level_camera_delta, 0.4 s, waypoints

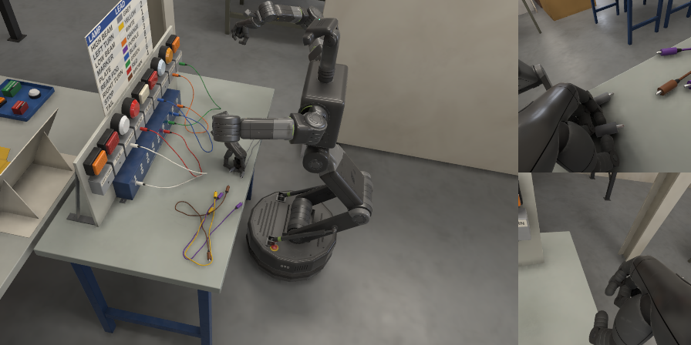R -24 1019 1792, -27 94 -22, -63 0 78, 12, tips 17 28 106, 17 66 108, 6 44 74, -10 40 66, -21 39 59. L -14 1302 1211, -18 89 -42, -92 0 40, 5, tips 18 -32 106, 19 -61 108, 6 -43 75, -10 -40 66, -21 -39 60. Base. Camera 1299, 6 73 68, 100 -8 0

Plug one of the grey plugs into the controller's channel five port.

R500500500500500500499t499499500i500500500m500500500r500500500l500500500 L501501500500500500495t500493496i501510495m501500498r500500499l501500499
